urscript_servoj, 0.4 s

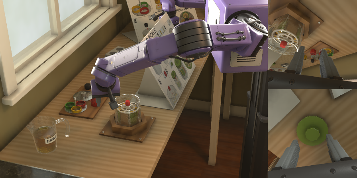R joints 120 139 57 123 28 113 -86, 229 -538 91, 0 0 -100, 64 -77 0, 64. L joints 117 44 40 97 -25 -46 -55, 533 157 152, 6 -53 -84, 99 12 0, 38. Torso joints 817. Base. Camera 466 1516 944, -2 -88 -48, -100 4 -3
servoj([2.0951, 2.4251, 0.9951, 2.1492, 0.4912, 1.9682, -1.5075]) # right
rq_move(82) # right
servoj([2.0454, 0.7615, 0.6974, 1.6992, -0.4341, -0.8024, -0.9575]) # left
rq_move(153) # left
set_torso([0.817])
set_base([0.000, 0.000, 0.0000])

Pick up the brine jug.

servoj([2.0953, 2.4244, 0.9940, 2.1483, 0.4905, 1.9677, -1.5070]) # right
servoj([1.5389, 0.8513, 1.0680, 1.2511, -0.0526, -0.8066, -1.4050]) # left
set_base([0.000, 0.000, 0.0003])
